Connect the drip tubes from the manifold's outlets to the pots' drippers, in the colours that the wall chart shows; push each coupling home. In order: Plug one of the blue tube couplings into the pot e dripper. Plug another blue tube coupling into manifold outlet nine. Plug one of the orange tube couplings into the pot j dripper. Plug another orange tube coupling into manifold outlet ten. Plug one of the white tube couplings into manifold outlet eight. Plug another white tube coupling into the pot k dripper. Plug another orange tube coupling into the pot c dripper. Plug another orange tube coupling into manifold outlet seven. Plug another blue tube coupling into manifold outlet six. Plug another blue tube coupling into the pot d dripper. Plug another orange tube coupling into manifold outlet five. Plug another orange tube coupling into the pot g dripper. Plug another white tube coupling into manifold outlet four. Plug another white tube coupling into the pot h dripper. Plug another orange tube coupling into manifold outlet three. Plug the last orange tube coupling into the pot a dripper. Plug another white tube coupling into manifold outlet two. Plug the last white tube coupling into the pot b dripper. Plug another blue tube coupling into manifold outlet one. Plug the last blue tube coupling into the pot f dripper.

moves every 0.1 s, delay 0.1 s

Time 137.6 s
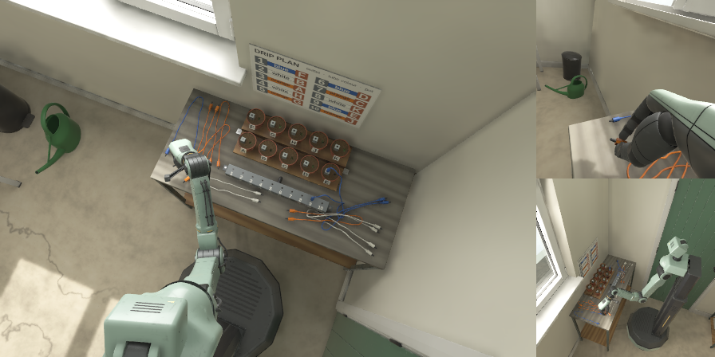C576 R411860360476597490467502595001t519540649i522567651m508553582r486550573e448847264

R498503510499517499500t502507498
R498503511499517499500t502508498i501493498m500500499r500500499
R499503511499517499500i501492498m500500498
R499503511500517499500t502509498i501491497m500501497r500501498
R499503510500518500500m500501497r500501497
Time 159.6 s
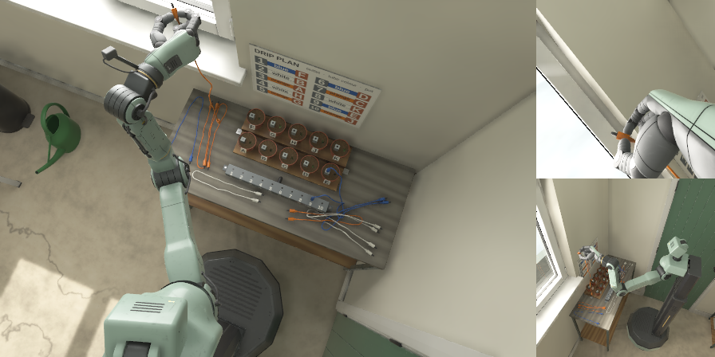C576 R446699404492520598598485511001t523540628i524568631m508554576r486552568e426780325

Rt500504498
hold
hold
hold
hold
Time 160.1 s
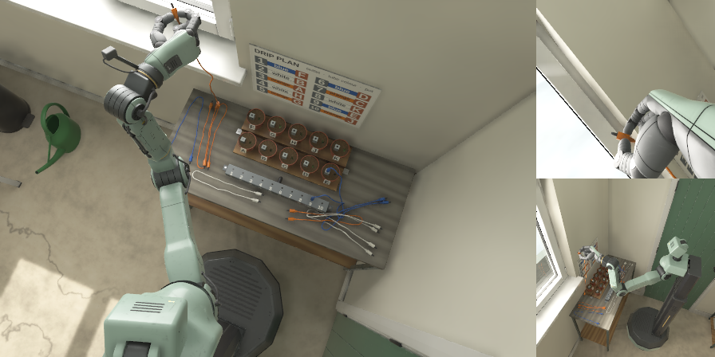C576 R446699404492520598598485511001t523540628i524568631m508554576r486552568e426780325

hold
hold
hold
hold
hold
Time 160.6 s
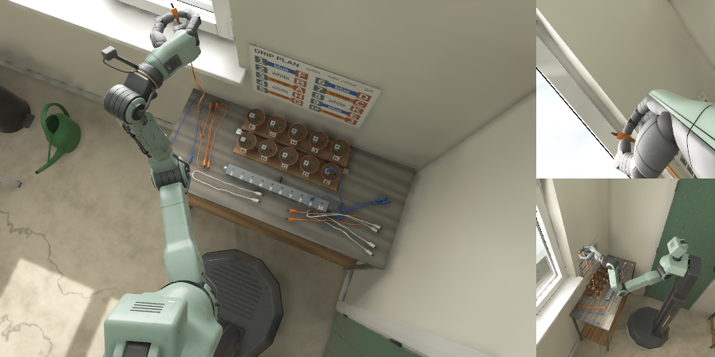C576 R446699404492520598598485511001t523540628i524568631m508554576r486552568e426780325

hold
hold
hold
hold
hold
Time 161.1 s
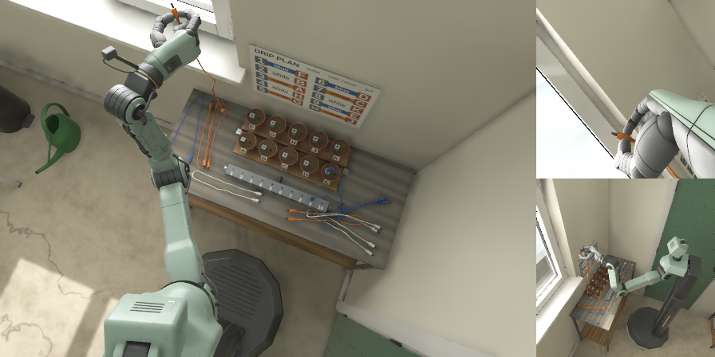C576 R446699404492520598598485511001t523540628i524568631m508554576r486552568e426780325

hold
hold
hold
R499488493498503498500
R498476486497506497500
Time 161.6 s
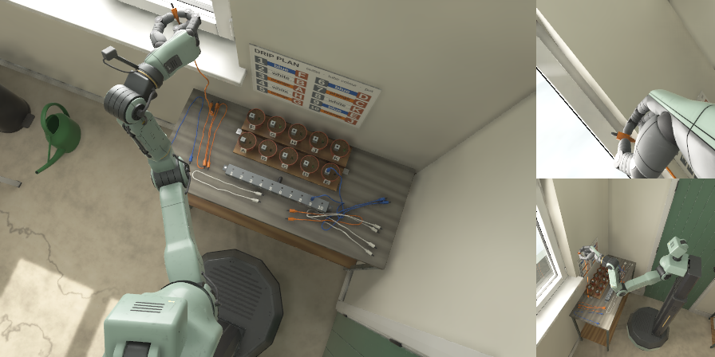C576 R446697403494521598598484509001t523540628i524568631m508554576r486552568e425778325

R497475480496508497500t500505498i501495498
R498481477495508497500t500504498i501496498
R501487475495508497500
R502493472495507498500t501505497i501495497
R503499468496506500500t501506497i501494497
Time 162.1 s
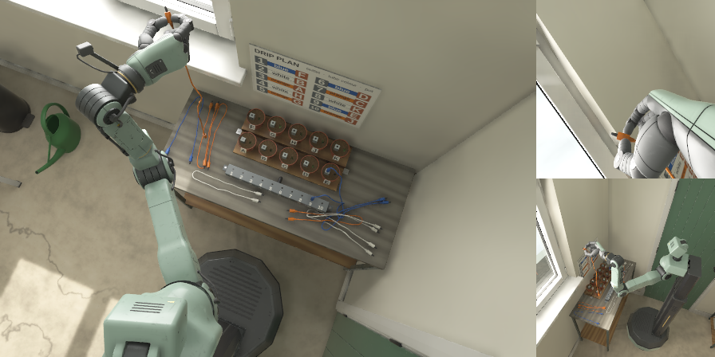C576 R446689391508529595598479498001t523540628i525567631m508554576r486552568e417768325

R503502463496505500500t501507497i501493497
R504505459495505500500t500508497i501492496
R507508456495506500500t501509496
R510511454495506499500
R512512454495507498500t502510496i502491495
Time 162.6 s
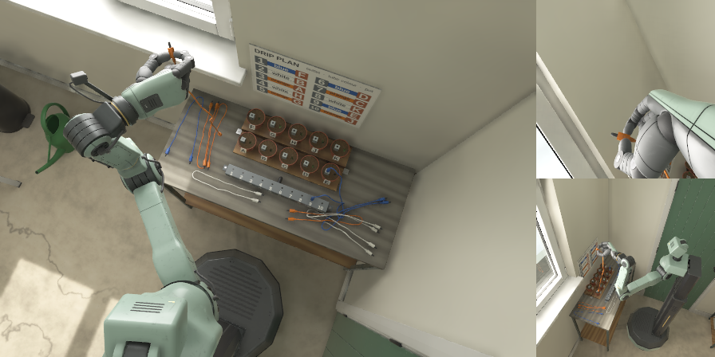C576 R449691369518536592597478490001t522540628i525567631m508554576r486552568e409767322

R515513456495507497500t501510496
R519513458495507497500
R524512462495508496500
R529512466495508496500
R532512470496508496500
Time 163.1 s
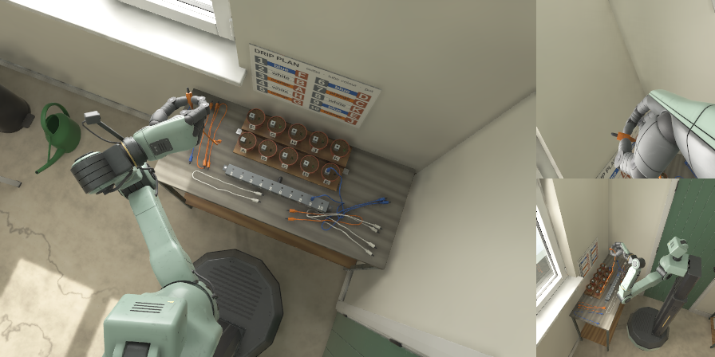C576 R460698345531542585594471480000t522541628i525567631m508554576r486552568e404770319

R535511474496508496500
R538510477496508496500
R540509479496508496500
R541508481497508496500
R542508482497507497500
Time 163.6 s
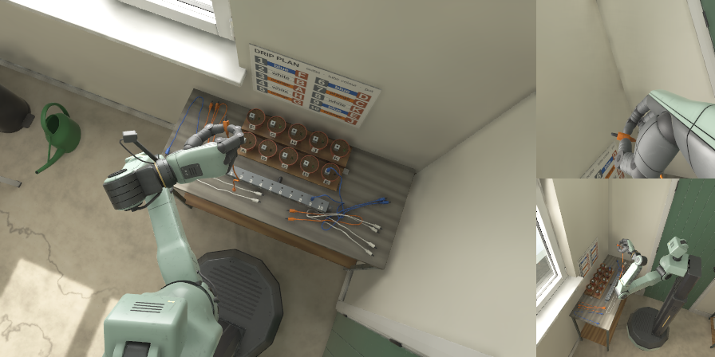C576 R481704331546545577588463470000t522541628i525567631m508554576r486552568e415773323

R543507483497506497500
R544506483497506497500
R544505483496506498500
R544504483496506498500
R544503484497506497500
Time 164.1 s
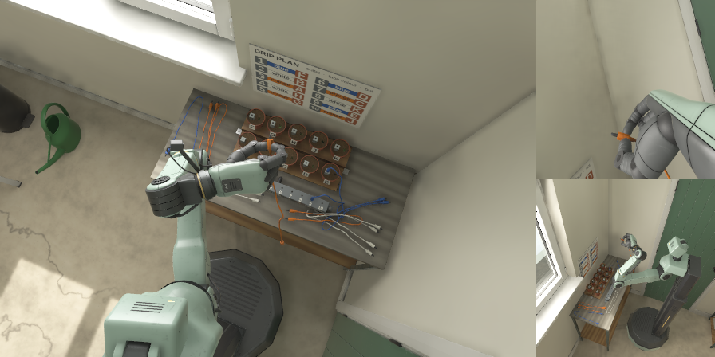C576 R505708322556547568582456462000t522541628i525567631m508554576r486552568e443774330

R544503486496505497500t502507498i501493497r500500499
R543503488495505497500t502506498i501494497
R543502489495505497500t502505499i501495498
R543502492495505497500t501506497i500494497
R543502495494505497500t501507497i501493497
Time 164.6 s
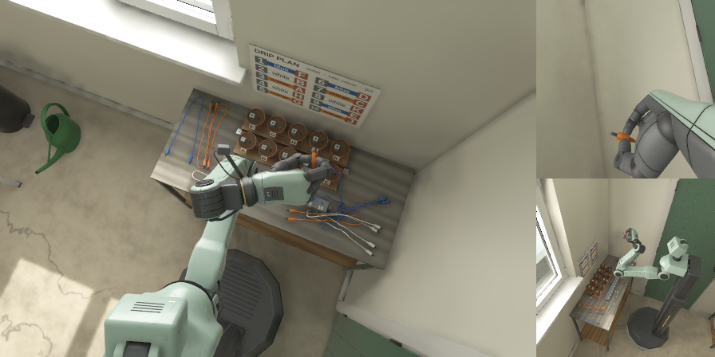C576 R533709314566549557574447459001t523540629i525567631m508554576r486552567e483779324

R544503499494505497500t501509496i501492496
R545502502494505497500i502491495
R546504507493505497500t502510496i502490495
R546505512493504497500t501510496
R545507518494503497500
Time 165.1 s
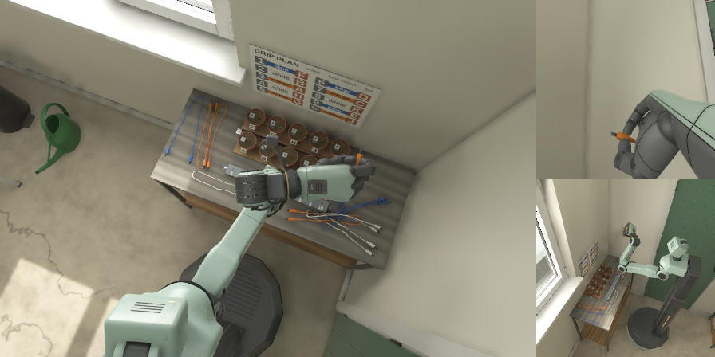C576 R556712315573552544568439460001t523540628i525566631m508554576r486552567e500786313

R544509522495502497500i501491495
R542511525495501496500
R537512525496499496500
R522508516498499497500
R507502506
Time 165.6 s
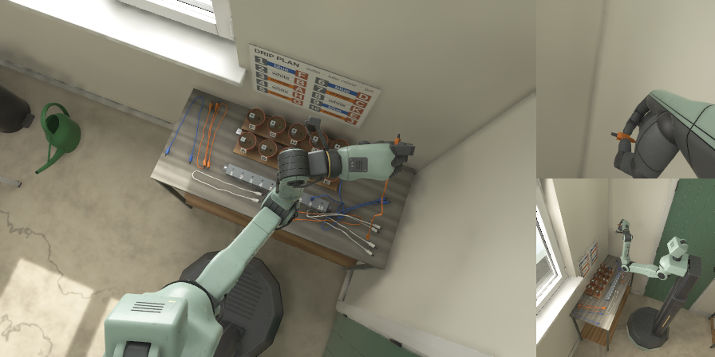C576 R579717326576553537565433464001t523541628i525566631m508554576r486552567e509794304

hold
hold
hold
hold
R500500501
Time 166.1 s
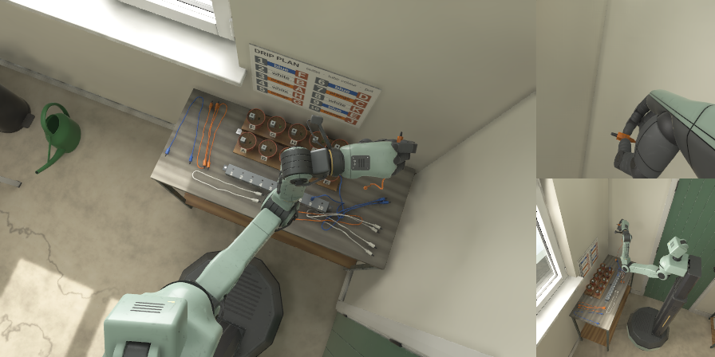C576 R579717327577552538564432464001t523541628i525566631m508554576r486552567e509795303

R499499501
hold
hold
hold
hold
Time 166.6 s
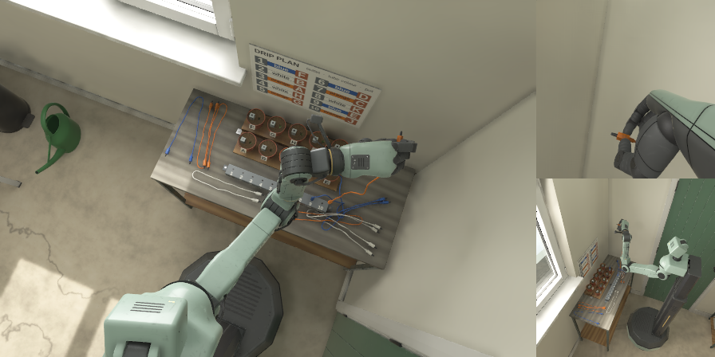C576 R579717327577552538564432464001t523541628i525566631m508554576r486552567e509795303

R500500500
hold
R507504506498499499500
R520511517496498498500
R528516523496498497500
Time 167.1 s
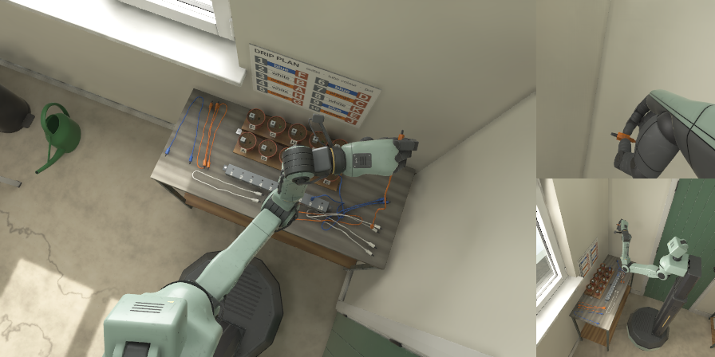C576 R581718329577552537564430466001t523541628i525566631m508554576r486552567e509796303

R527519523495497495500
R520521521495495494500
R515522518495494494500
R511524516494493493500
R508528515493493492500
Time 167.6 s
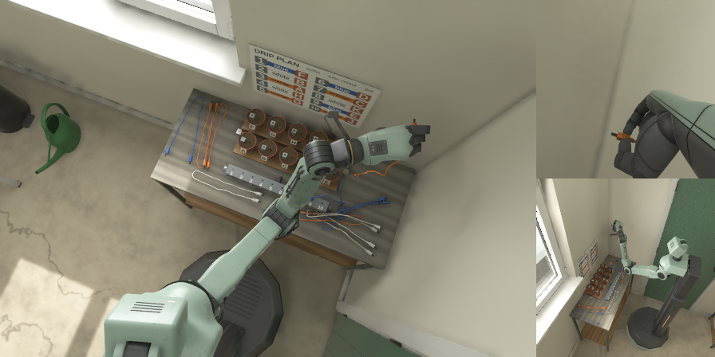C576 R594729341578549538559422479001t523541628i525566631m508554576r486552567e509804296

R504533512492493491500
R499536509492492491500
R493537504492493492500
R487537497492495493500
R482534491493497495500t502509496i502492495
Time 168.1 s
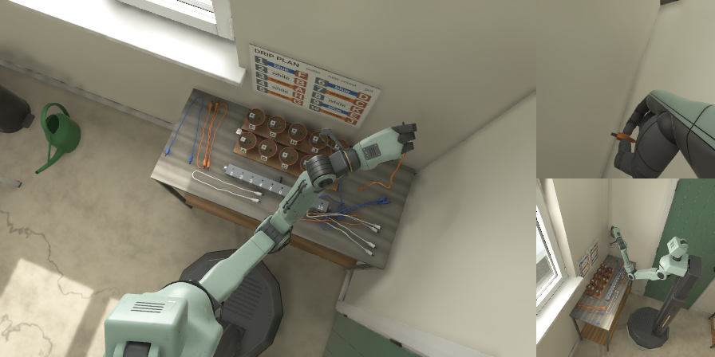C576 R593748346580543541548412499001t523541628i525566631m508554576r486552567e503821285

R477531486494498497500t502510496i502491495
R473529481494499498500
R470528477493499498500
R467527475493499499500
R466527473492500499500
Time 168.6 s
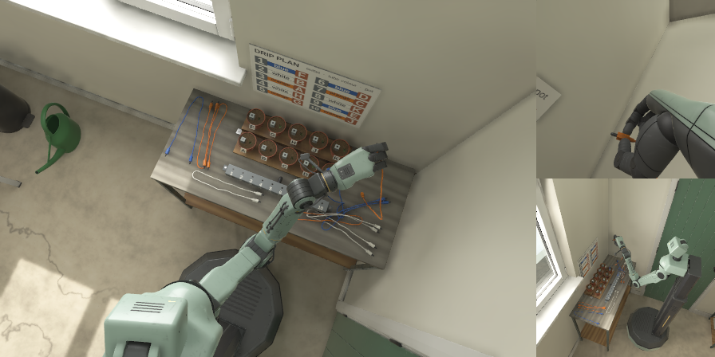C576 R579765336582543538542410512000t523541628i525566631m508554576r486552567e489837271

R465528474491500499500
R465529475490500499500
R466531478488499499500
R467533482486499499500
R470536489485498498500
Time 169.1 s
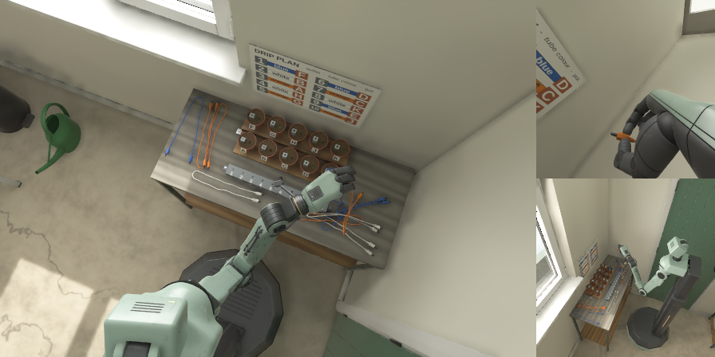C576 R560781322583547530538413530000t523541628i525566631m508554576r486552567e471848253

R475538497484498498500
R480540506483497498500
R485540514482496497500
R489539520482496497500
R491538525483496497500
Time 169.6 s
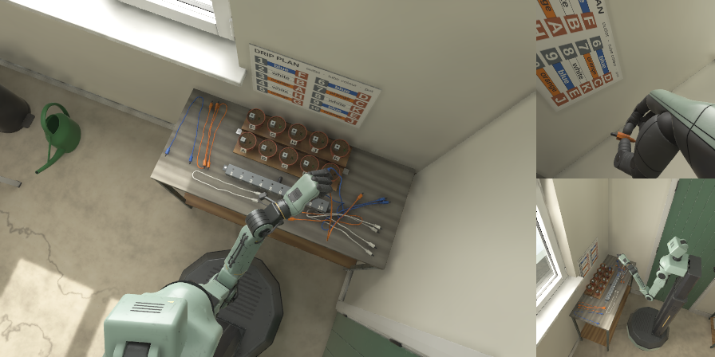C576 R548803324585550519531424558000t523541628i525566631m508554576r486552567e457852238

R493535529483495497500t501509496i501492495
R495533533483494497500t501508497i501493496
R497530537483494496500t501509496i501492495
R498527540483495496500t502510496i502491495
R499523543484495497500
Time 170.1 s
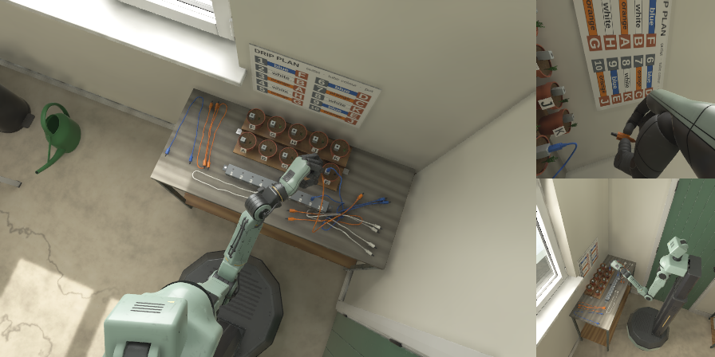C576 R545821341587548510520446582001t523541628i525567631m508554576r486552567e457852241

R500521545484495497500
R502519547484494497500
R502518548484494497500
R502516545485495497500
R502513540487496498500
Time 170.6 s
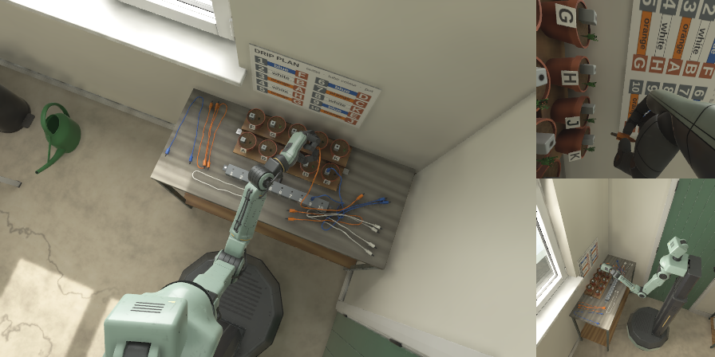C576 R546832366590544503509473596000t523541628i525567631m508554576r486552567e464848260

R502510532489496499500
R502508523492497499500
R501505513496498499500
R500502505
R500500501500499501500t501508496i501492495
